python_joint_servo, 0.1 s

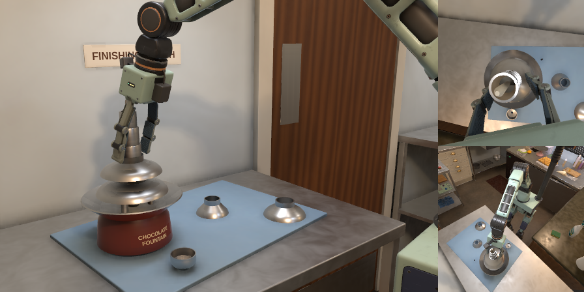R joints -11 36 9 77 -8 49 5, 670 184 228, 31 8 -95, 27 -96 1, 75. Torso joints 402. Base. Camera -83 669 444, 69 -69 -24, -71 -71 -1
arm.servo_j([-0.187, 0.636, 0.153, 1.335, -0.136, 0.853, 0.088])
arm.gripper.move(0.075)
torso.move(0.402)
base.move(0.000, 0.000, 0.000)

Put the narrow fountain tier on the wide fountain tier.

arm.servo_j([-0.157, 0.550, 0.159, 1.466, -0.121, 0.812, 0.074])
